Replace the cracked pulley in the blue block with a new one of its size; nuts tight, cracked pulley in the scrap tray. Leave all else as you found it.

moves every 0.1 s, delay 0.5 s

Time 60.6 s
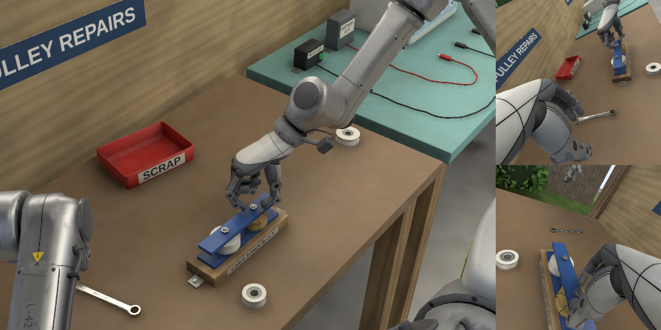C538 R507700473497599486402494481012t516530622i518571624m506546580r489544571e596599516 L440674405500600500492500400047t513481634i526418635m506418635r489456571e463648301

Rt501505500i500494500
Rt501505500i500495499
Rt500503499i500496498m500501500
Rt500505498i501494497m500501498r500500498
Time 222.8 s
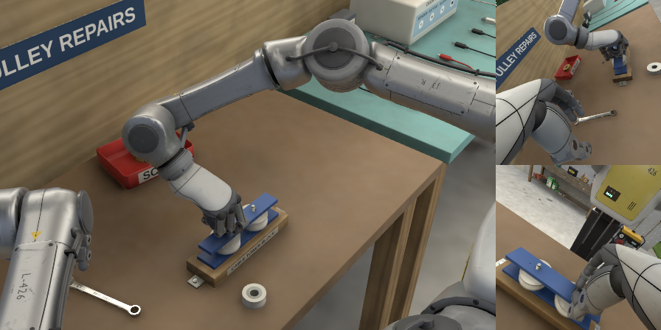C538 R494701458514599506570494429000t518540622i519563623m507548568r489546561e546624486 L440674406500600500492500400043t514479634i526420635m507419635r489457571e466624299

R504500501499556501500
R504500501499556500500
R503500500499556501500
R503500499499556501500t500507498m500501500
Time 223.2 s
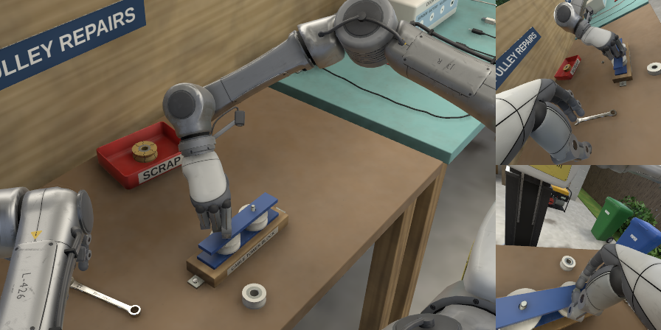C538 R494701458514599495497495400000t518540622i519563623m507548568r489546561e564618504 L440674406500600500492500400043t514479634i526420635m507419635r489457571e466624298

R503500498499555501500
R502499497499555500500e480459466
R502499498500553500500t500505499i501495498e476474469
R503501500502536500500t500503499i500499500e482491482
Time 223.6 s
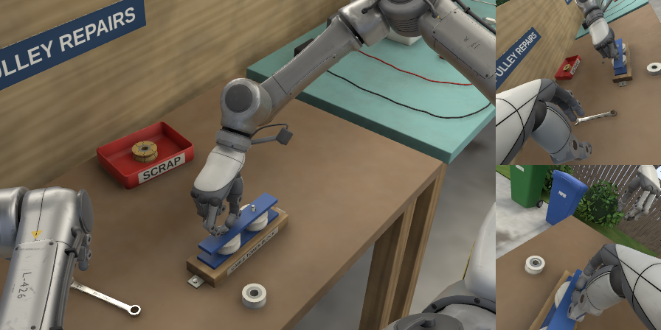C538 R494701459506599487425495434000t518540622i519563623m507548568r489546561e579607511 L440674406500600500492500400043t514479634i526420635m507419635r489457571e466624298

Rt500501499i500502500e493504497
R501500501501484500500t500500499
R500499501500459500500t500499500i500502500
R501497503500447500500t500499500i500502500
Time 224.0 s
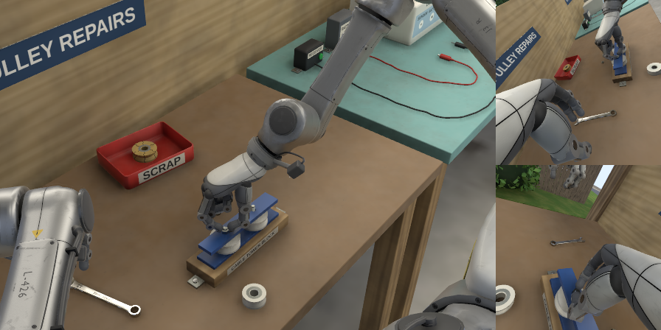C538 R494700458494599485400495507001t518539622i519562623m507549568r489546561e574592500 L440674406500600500492500400043t514479634i526420635m507419635r489457571e466624299

R501497503500444501500t499498499i499504500
R500497501500443501500t499493500i499506501m500499504r500499503
R500498501500444500500m500498507r500499506e481531501
R501498500500444499500m500498508r500499506
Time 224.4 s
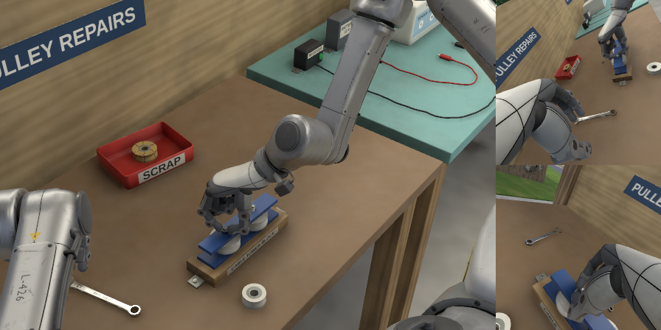C538 R494701458493599487401495511002t518538622i519564623m507549568r489546561e577596504 L440674406500600500492500400043t514479634i526420635m507419635r489457571e465625299

R501499500500444499500m500500506r500499506
R501499499499444499500m500500505r500499505
R501499499499444499500
R501499499500443499500m500500502
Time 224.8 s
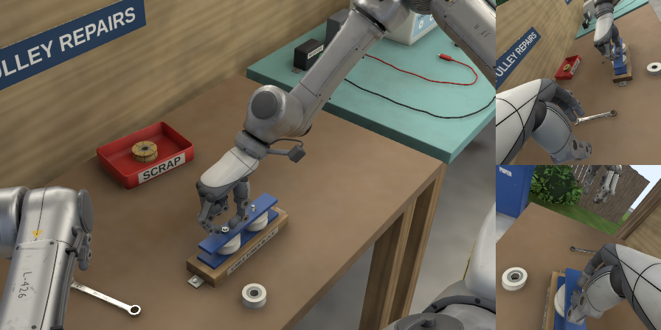C538 R494700458504599487423495436009t517533622i518569623m507548570r489545563e576606509 L440674406500600500492500400043t514479634i526420635m507419635r489457571e466624298

R501499498501443499500
R501498498501444499500e459513449
R502498498501444499500
R502498498501444500500
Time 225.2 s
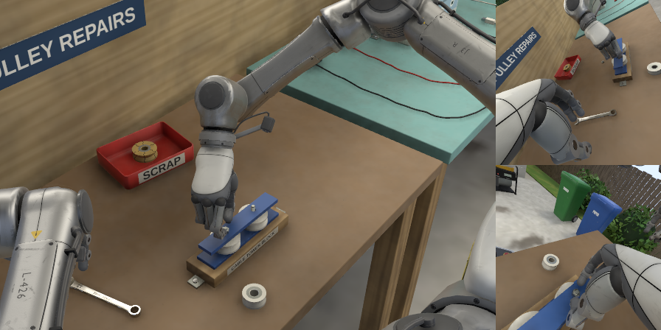C538 R494700459513599494494494400012t516531622i518571624m507547579r489544570e560616499 L440674406500600500492500400043t514479634i526420635m507419635r489457571e466624298

R503499498502444500500
R503499499502444500500
R503499499502443499500e491477467
R503498499501443499500
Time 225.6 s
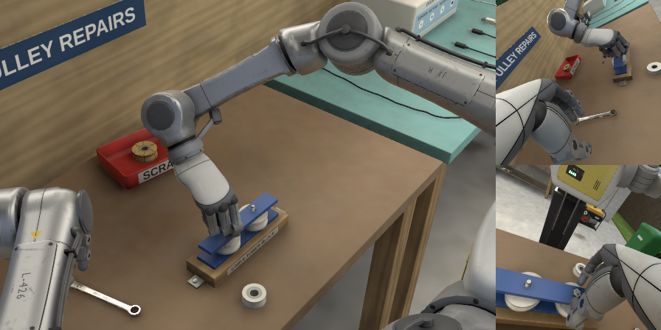C538 R494700459513599504568494427012t516531622i518571624m507547580r489544571e544621481 L440674406500600500492500400043t514479634i526420635m507419635r489457571e466624298

R503498500501444500500
R503499500501444500500
R503500501501444500500
R502500501501444500500
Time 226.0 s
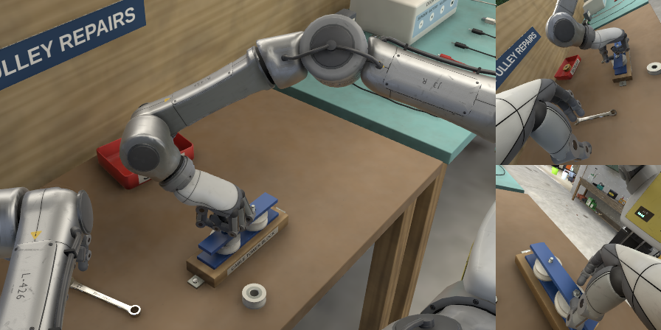C538 R494700458505599513600495499012t516531622i518571624m507547580r489544571e538614468 L440674406500600500492500400043t514479634i526420635m507419635r489457571e466624299

R502500500500444500500
R502500500500444500500
R503500501500448500500
R503499500500467501500
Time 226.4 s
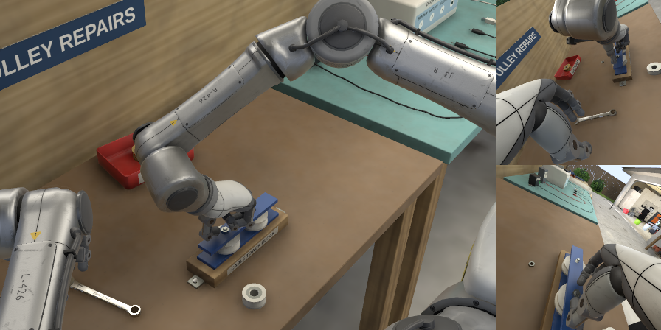C538 R494700458494599513569495573012t516531622i518571624m507547580r489544571e541600463 L440674406500600500492500400043t514479634i526420635m507419635r489457571e465624299

R502499500500488501500
hold
R501499500
R502499500500500500500t500501500i500498500
